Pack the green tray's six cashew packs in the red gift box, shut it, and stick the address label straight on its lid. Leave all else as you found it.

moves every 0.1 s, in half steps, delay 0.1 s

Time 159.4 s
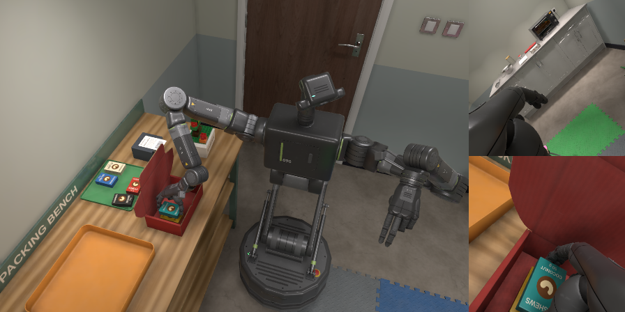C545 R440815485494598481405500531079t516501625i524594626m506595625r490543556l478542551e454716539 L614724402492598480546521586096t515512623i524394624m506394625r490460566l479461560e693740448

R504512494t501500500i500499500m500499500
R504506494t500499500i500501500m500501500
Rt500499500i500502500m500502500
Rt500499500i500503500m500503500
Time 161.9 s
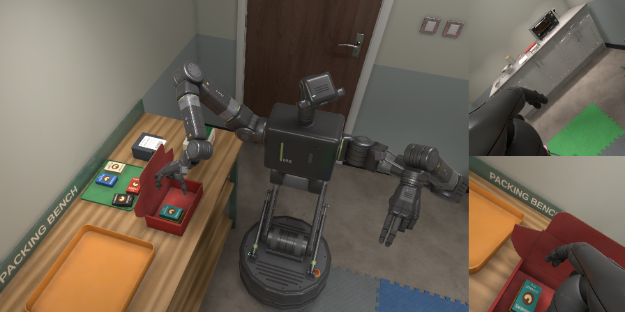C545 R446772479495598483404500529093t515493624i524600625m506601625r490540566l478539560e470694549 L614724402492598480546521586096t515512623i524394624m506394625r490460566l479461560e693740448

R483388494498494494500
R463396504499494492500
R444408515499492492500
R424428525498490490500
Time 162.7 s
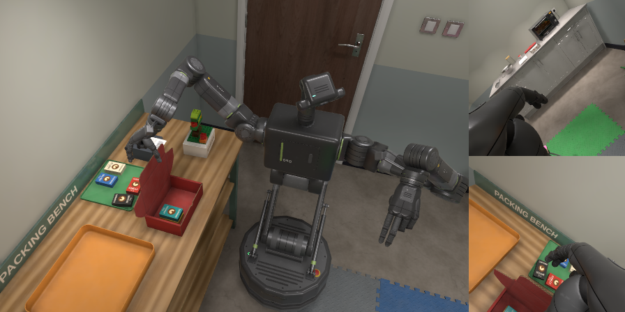C545 R422741488510598480402513517093t515493624i524600625m506601625r490540566l478539560e470699565 L614724402492598480546521586096t515512623i524394624m506394625r490460566l479461560e693740448

R410542539498492494500
R421560534499492496500e452584514
R430574531499494496500e457582512
R444586526500496500500
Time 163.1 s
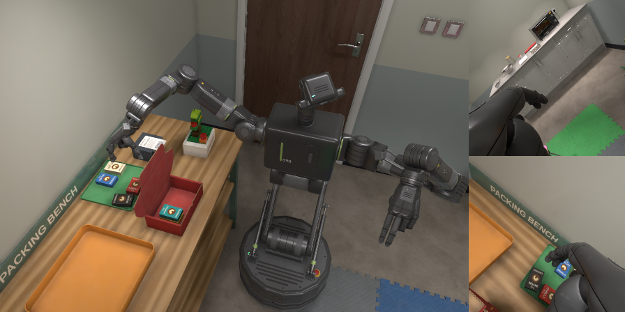C545 R403751497516597479402518511093t515493624i524600625m506601625r490540566l478539560e463711570 L613724402492598480546521586096t515512623i524394624m506394625r490460566l479461560e693740448

R451596523500496500500
R461600517499496503500
R467604515500498504500
R475604512500498506500
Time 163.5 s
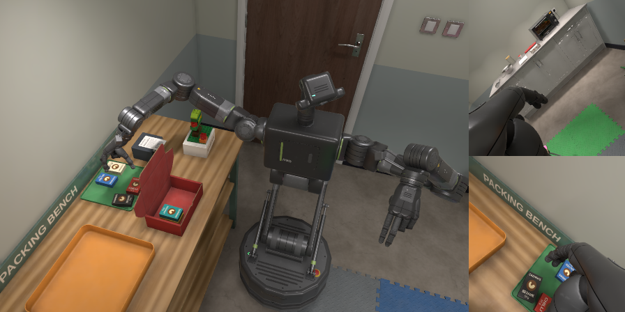C545 R392771502516596479402518508093t515493624i524600625m506601625r490540566l478539560e459722574 L614724402492598480546521586096t515512623i524394624m506394625r490460566l479461560e693740449

R478606510501498508500
R482608509500498511500
R488610507500500511500
R493610505499500513500
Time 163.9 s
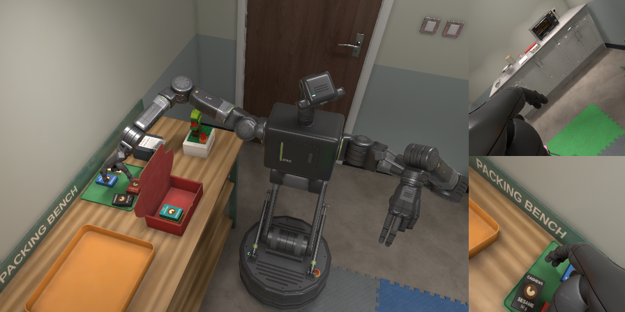C545 R387794505511597480401512506093t515493624i524600625m506601625r490540566l478539560e458726576 L614724402492598480546521586096t515512623i524394624m506394625r490460566l479461560e693740449

R499604503499500515500
R504586500501500515500
R508562499502500510500
R509532496500500506500
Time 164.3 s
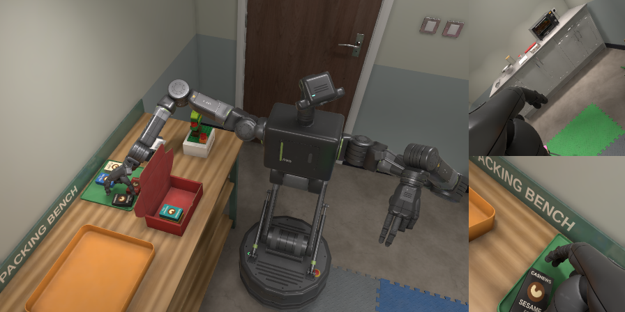C545 R385813506501598480400502506093t515493624i524600625m506601625r490540566l478539560e456730574 L614724402492598480546521586096t515512623i524394624m506394625r490460566l479461560e693740449

R509512496
hold
hold
hold
hold
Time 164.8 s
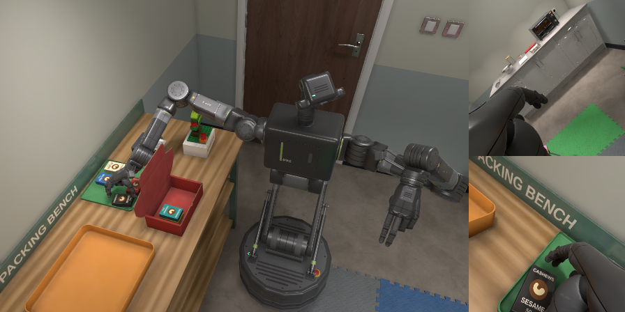C545 R385815506499598479400500506093t515493624i524600625m506601625r490540566l478539560e456731573 L614724402492598480546521586096t515512623i524394624m506394625r490460566l479461560e693740449

R506502498
R504502499
hold
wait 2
R509516495502498499500
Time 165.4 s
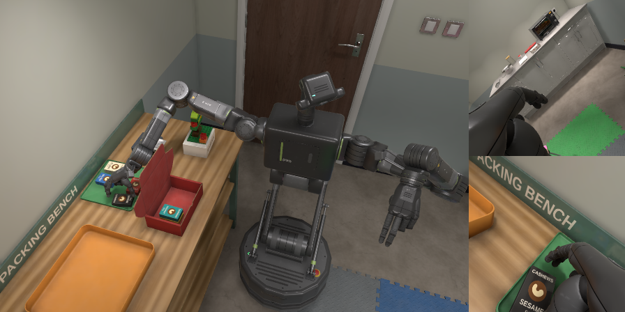C545 R385815506499598479400500506093t515493624i524600625m506601625r490540566l478539560e456731573 L614724402492598480546521586096t515512623i524394624m506394625r490460566l479461560e693740449

R510528492
R510536494
R507532497
R502526499
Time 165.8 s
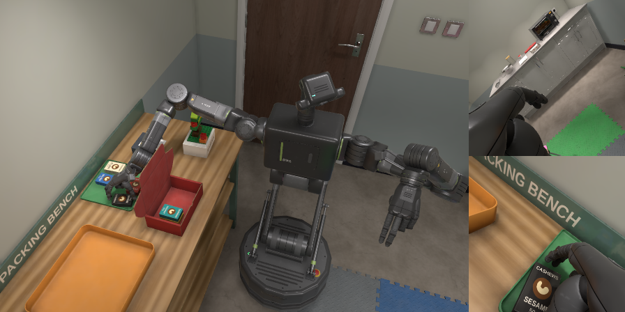C545 R385820506499598480400500505093t515493624i524600625m506601625r490540566l478539560e455733572 L614724402492598480546521586096t515512623i524394624m506394625r490460566l479461560e693740449

R498518501t500504500i500497500m500497500
R498512501t500506500i500495500m500495500
R503510501t500501500i500495500m500495500
Ri500495500m500495500
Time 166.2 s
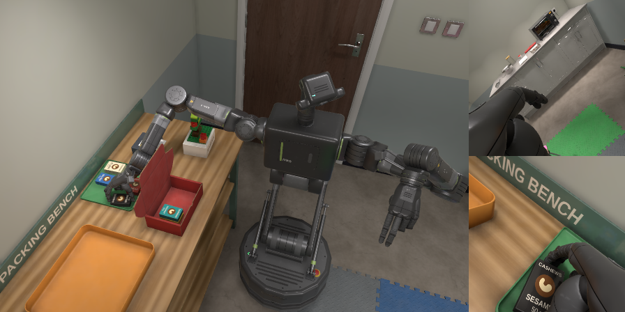C545 R383823506499598480400500505085t515497624i524596625m506597625r490540566l478539560e454736571 L614724402492598480546521586096t515512623i524394624m506394625r490460566l479461560e693740449

Ri500495500m500495500
Ri500495500m500495500
Ri500499500m500495500
Ri500501500m500495500
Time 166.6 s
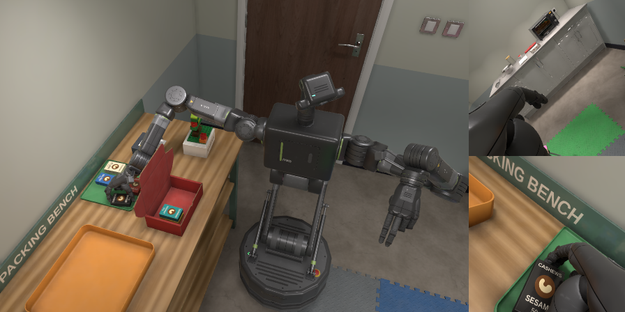C545 R383823506499598480400500505083t515494624i524591625m506592625r490540566l478539560e454736571 L614724402492598480546521586096t515512623i524394624m506394625r490460566l479461560e693740449

Rt500504501i500498500m500499500
Rt500509502i500496500m500498500r500500498l501500499
Rt500514502i500493500m500496500r500500497l501500497
R507490497t500514502m500494500
R507468497r500500497l501500497
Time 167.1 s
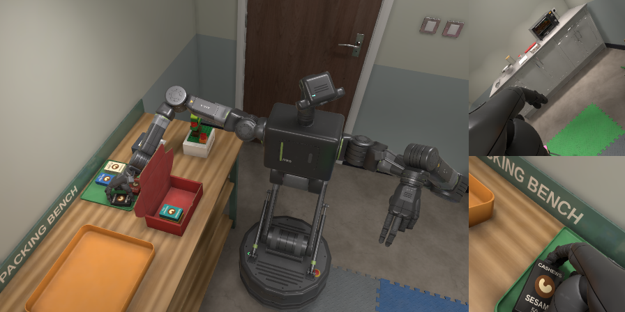C545 R383823506499598480400500505080t515496625i524591625m506591625r490540564l479539557e454735571 L614724402492598480546521586096t515512623i524394624m506394625r490460566l479461560e693740449

R509438495501502497500r500500497l501501497
R510414494502504495500t501511501
R512398491502506495500i499493500r500500497l500500498
R514388491502508495500r500500497l500500498
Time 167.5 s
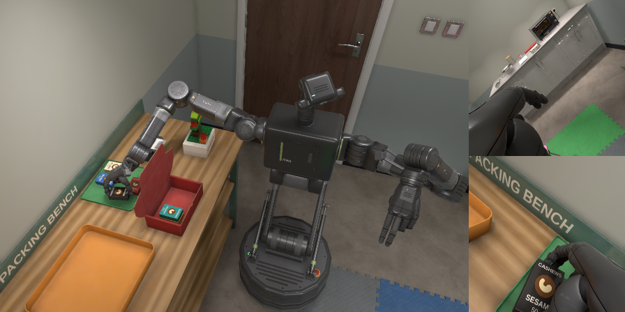C545 R383809506500598480400501507079t515497625i524591625m506591625r490540561l479540555e456731573 L614724402492598480546521586096t515512623i524394624m506394625r490460566l479461560e693740449

R519388488502508495500
R524388484502508493500e494504490
R527388481503508492500i500494501r500501498l500501499
R530388478504508494500
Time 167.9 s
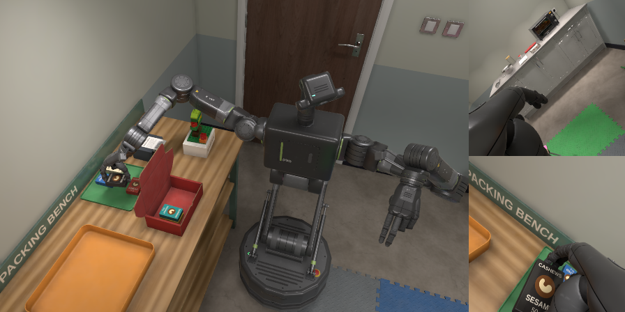C545 R386786504502598482401504513079t515496624i524590625m506591625r491540558l479540553e458725575 L614724402492598480546521586096t515512623i524394624m506394625r490460566l479461560e693740449

R536390476502506495500
R544396475500506496500r499501499l500501499e488502475
R551398472500506496500e494486472
R560402466501508497500
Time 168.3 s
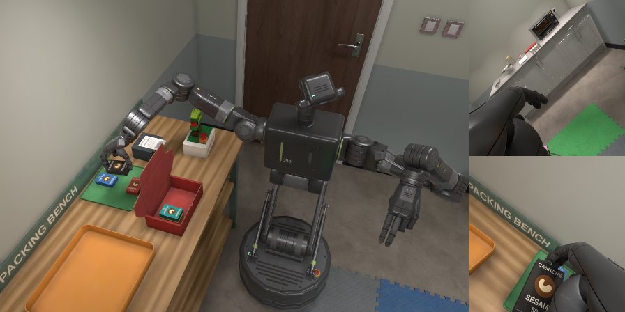C545 R394763500504599484402507518079t515497624i524591626m506591625r490541557l479541552e459721573 L614724402492598480546521586096t515512623i524394624m506394625r490460566l479461560e693740448

R570410460r500502499
R582424456500506500500
R594438454500506500500
R599456451500506500500
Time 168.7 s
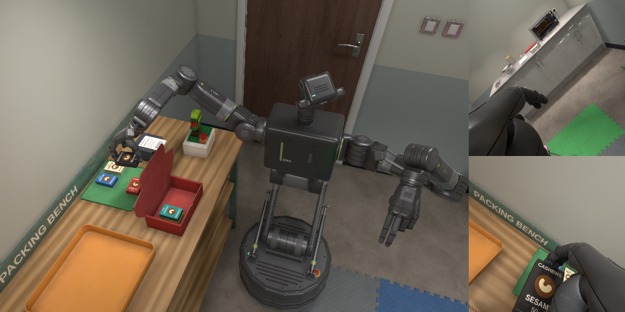C545 R408746493504599484403507523079t515497624i524591626m506591625r490543556l478541551e463709567 L614724402492598480546521586096t515512623i524394624m506394625r490460566l479461560e693740449

R606476451498504501500
R607498450499504503500
R602524454497504503500e496500491
R595548462497502503500
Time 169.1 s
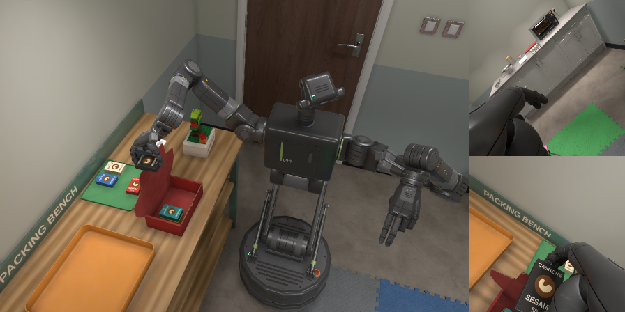C545 R429743484501599485404505526079t515497624i524591626m506591625r490543556l478541551e468699561 L614724402492598480546521586096t515512623i524394624m506394625r490460566l479461560e693740448

R581570471497502503500
R559590482497502503500
R537604490497504503500
R519612499
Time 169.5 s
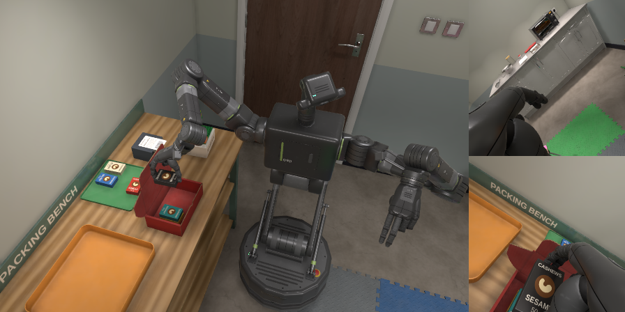C545 R444760479498599483404502528079t515497624i524591626m506591625r490543556l478541551e469696555 L614725402492598480546521586096t515512623i524394624m506394625r490460566l479461560e693740448

R507612506498502501500
R499610509499502503500
R494610511497504503500e453574518
R489608511e456574519
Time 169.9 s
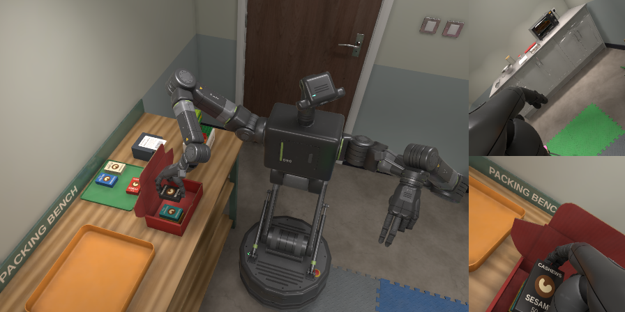C545 R444783481496598482404501529079t515497624i524591626m506591625r490543556l478541551e462703550 L613724402492598480546521586096t515512623i524394624m506394625r490460566l479461560e693740448

R489594511
R492572507499502503500
R497544503
R501520497
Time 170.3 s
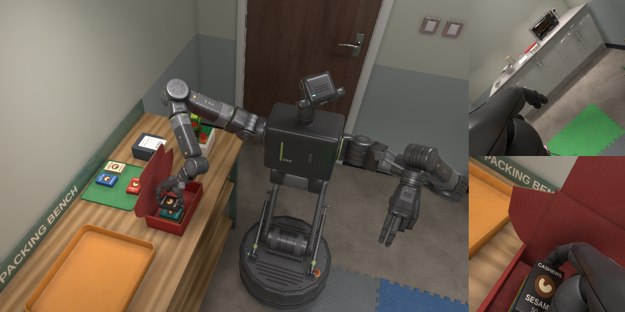C545 R441802484494598481405500530079t515497624i524591626m506591625r490543556l478541551e455714547 L613724402492598480546521586096t515512623i524394624m506394625r490460566l479461560e693740449

R504502494500502500500
hold
R503498492
hold
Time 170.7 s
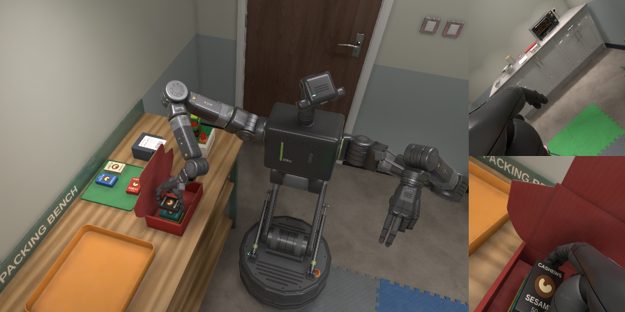C545 R441802485494598481405500531079t515497624i524591626m506591625r490543556l478541551e455714547 L614725402492598480546521586096t515512623i524394624m506394625r490460566l479461560e693740449

R503504492
R502516495498502501500
R502528495498504501500
R502536495
R502534495
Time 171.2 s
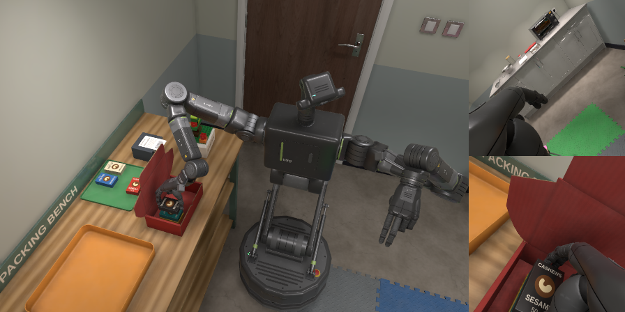C545 R441806485494598480405500532079t515497624i524591626m506591625r490543556l478541551e454717546 L614724402492598480546521586096t515512623i524394624m506394625r490460566l479461560e693740449

R504532494
R506526493t500508501i499495500m500495499
R503518492t500503500i500498500m500498500
R503510492t500499500i500501500m500501500
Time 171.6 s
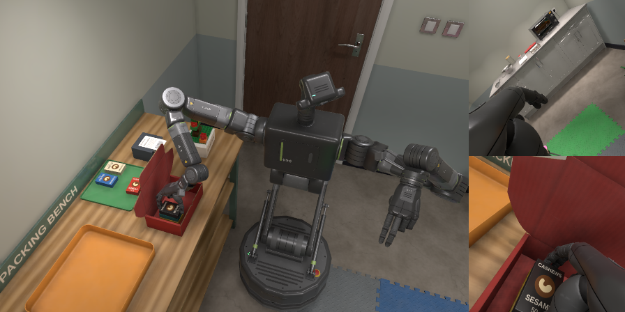C545 R441811485494598480405500532079t515496624i524591626m506591625r490543556l478541551e452720544 L614724402492598480546521586096t515512623i524394624m506394625r490460566l479461560e693740449

Rt500499500i500502500m500502500
Rt500499500i500502500m500502500
Rt500499500i500503500m500503500
Rt500496500i500506500m500506500r500499501l500499501
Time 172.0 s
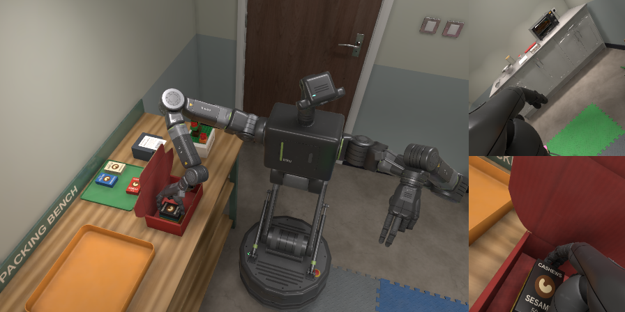C545 R440813485494598480405500532084t515494624i524593625m506593625r490543556l478541551e452720544 L614725402492598480546521586096t515512623i524394624m506394625r490460566l479461560e693740449

Ri500507500m500507500r500499502l501498503
Rt500499500r500498506l500498505
R506502493t500502501r500499504
Rt500503501r500499507
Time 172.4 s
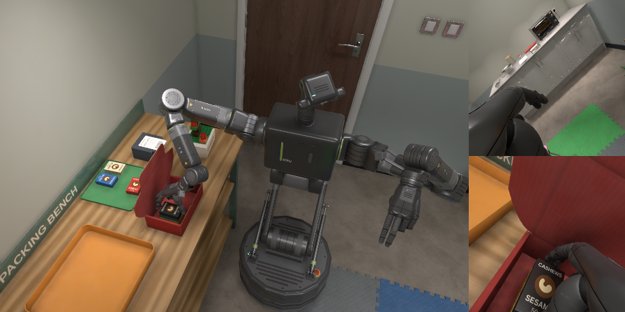C545 R440813485494598480405500532094t515491624i524600625m507600625r490541560l478539555e452720544 L614725402492598480546521586096t515512623i524394624m506394625r490460566l479461560e693740449

Rr500499505l501500502
Rr500499503
Rr500500502l501500502
Rl500500502
R504490494
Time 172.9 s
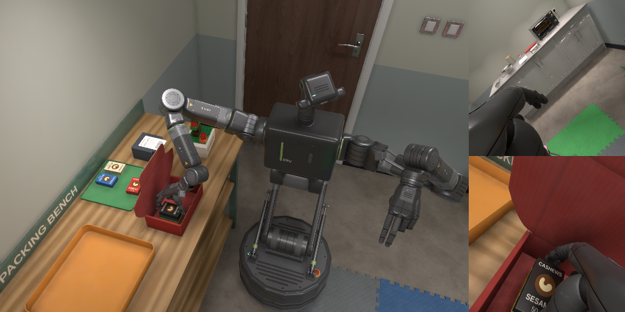C545 R441813485494598480405500532092t515493625i524600625m507600625r490540566l479539558e452721544 L614725402492598480546521586096t515512623i524394624m506394625r490460566l479461560e693740449

R504470494e503500548
R508454493502500499500l500500501e509488546
R514444491506498500500
R517430487511496500500
